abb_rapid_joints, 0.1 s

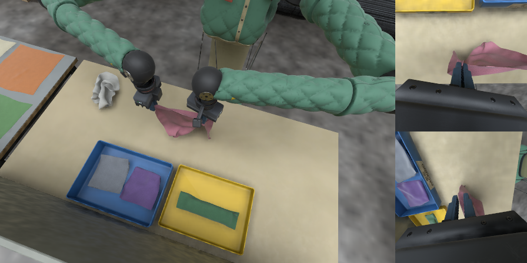R joints 86 49 -85 117 88 -93 -21, 685 -175 238, 0 0 -100, -100 1 0, 13. L joints 94 34 -93 113 92 -88 66, 686 27 251, 0 0 -100, -23 -97 0, 3. Torso joints 719. Base. Camera 988 84 847, -39 -9 -92, -31 95 4
T_ROB_R: MoveAbsJ [86.3,48.6,-85.0,117.3,88.1,-92.7,-21.0], vmax, fine, tool0;
T_ROB_R: g_MoveTo 12.9;
T_ROB_L: MoveAbsJ [94.4,33.6,-93.2,112.7,92.4,-87.6,65.8], vmax, fine, tool0;
T_ROB_L: g_MoveTo 3.0;
Set_torso [718.9];
Set_base [0.0,0.0,0.0];

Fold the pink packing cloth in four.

T_ROB_R: MoveAbsJ [85.2,49.6,-85.6,119.5,87.0,-92.0,-19.8], vmax, fine, tool0;
T_ROB_R: g_MoveTo 6.6;
T_ROB_L: MoveAbsJ [94.3,34.0,-94.7,114.8,91.6,-86.2,66.7], vmax, fine, tool0;
T_ROB_L: g_MoveTo 0.0;
Set_torso [717.9];
